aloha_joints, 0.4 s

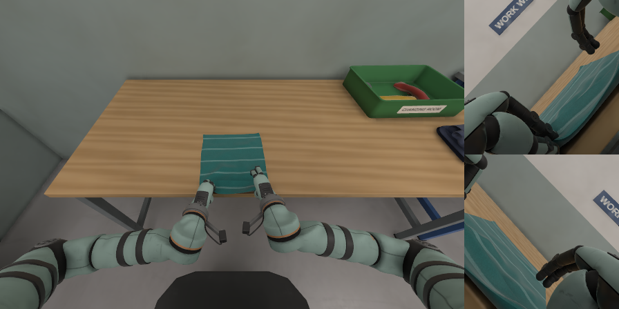R joints 32 39 -64 128 -3 -91 103, 433 -74 35, 54 8 -84, 83 12 54, 48, tips 13 9 105, 17 69 105, 4 70 105. L joints 33 37 -70 127 -4 -97 109, 415 67 22, 54 -7 -84, -83 10 -54, 0, tips 13 -33 106, 21 -42 105, 4 -42 106. Torso joints 224. Base. Head 0 43. Camera 151 0 541, 62 0 -78, 0 -100 0
[0.570, 0.653, -1.215, 2.221, -0.078, -1.700, 1.909, 0.00, 0.013, -0.033, 0.106, 0.021, -0.042, 0.105, 0.004, -0.042, 0.106, 0.554, 0.679, -1.116, 2.233, -0.052, -1.592, 1.803, 0.60, 0.013, 0.009, 0.105, 0.017, 0.069, 0.105, 0.004, 0.070, 0.105, 0.224, 0.000, 0.000, 0.000, -0.001, 0.752]

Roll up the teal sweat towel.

[0.569, 0.653, -1.215, 2.220, -0.078, -1.700, 1.909, 0.00, 0.014, -0.054, 0.098, 0.016, -0.029, 0.100, 0.004, -0.036, 0.103, 0.544, 0.678, -1.123, 2.233, -0.067, -1.591, 1.806, 0.45, 0.013, 0.015, 0.105, 0.017, 0.062, 0.105, 0.004, 0.063, 0.105, 0.224, 0.000, 0.000, 0.000, -0.001, 0.751]
